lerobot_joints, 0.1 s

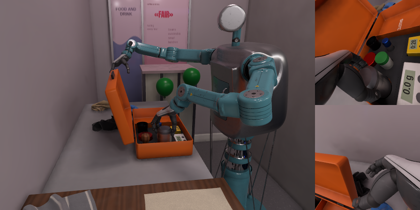R joints 94 48 -67 54 110 -73 23, 638 -314 1078, -17 71 -68, 97 0 -25, 71, tips 15 4 124, 21 90 125, 4 90 125. L joints 77 60 -82 126 55 -55 34, 454 167 902, 0 -1 -100, -79 62 -1, 56, tips 15 -12 124, 21 -83 125, 4 -84 125. Torso joints 277. Base. Camera 626 1099 1340, -14 -94 -31, -99 15 0
{"right_j1.pos": 93.9, "right_j2.pos": 48.4, "right_j3.pos": -66.9, "right_j4.pos": 53.6, "right_j5.pos": 110.1, "right_j6.pos": -72.8, "right_j7.pos": 22.8, "right_grip.pos": 74, "right_thumb_x.pos": 15.2, "right_thumb_y.pos": 4.1, "right_thumb_z.pos": 124.1, "right_index_x.pos": 20.6, "right_index_y.pos": 89.9, "right_index_z.pos": 125.1, "right_middle_x.pos": 3.9, "right_middle_y.pos": 89.8, "right_middle_z.pos": 124.7, "left_j1.pos": 77.1, "left_j2.pos": 59.6, "left_j3.pos": -81.8, "left_j4.pos": 125.7, "left_j5.pos": 55.5, "left_j6.pos": -55.3, "left_j7.pos": 34.1, "left_grip.pos": 59, "left_thumb_x.pos": 15.1, "left_thumb_y.pos": -12.0, "left_thumb_z.pos": 124.1, "left_index_x.pos": 21.2, "left_index_y.pos": -82.6, "left_index_z.pos": 125.2, "left_middle_x.pos": 4.0, "left_middle_y.pos": -83.8, "left_middle_z.pos": 125.0, "t1.pos": 277.4, "forward.pos": 0.0, "left.pos": 0.0, "turn_left.pos": 0.0}

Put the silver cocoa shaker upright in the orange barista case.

{"right_j1.pos": 93.9, "right_j2.pos": 48.4, "right_j3.pos": -66.9, "right_j4.pos": 53.6, "right_j5.pos": 110.1, "right_j6.pos": -72.8, "right_j7.pos": 22.8, "right_grip.pos": 73, "right_thumb_x.pos": 15.4, "right_thumb_y.pos": 4.9, "right_thumb_z.pos": 124.0, "right_index_x.pos": 20.7, "right_index_y.pos": 90.3, "right_index_z.pos": 125.1, "right_middle_x.pos": 3.9, "right_middle_y.pos": 90.4, "right_middle_z.pos": 124.8, "left_j1.pos": 76.5, "left_j2.pos": 59.4, "left_j3.pos": -82.0, "left_j4.pos": 125.4, "left_j5.pos": 54.5, "left_j6.pos": -54.8, "left_j7.pos": 34.3, "left_grip.pos": 43, "left_thumb_x.pos": 16.0, "left_thumb_y.pos": -27.8, "left_thumb_z.pos": 122.3, "left_index_x.pos": 20.4, "left_index_y.pos": -70.9, "left_index_z.pos": 124.2, "left_middle_x.pos": 4.3, "left_middle_y.pos": -78.6, "left_middle_z.pos": 124.2, "t1.pos": 277.4, "forward.pos": 0.0, "left.pos": -0.1, "turn_left.pos": 0.0}
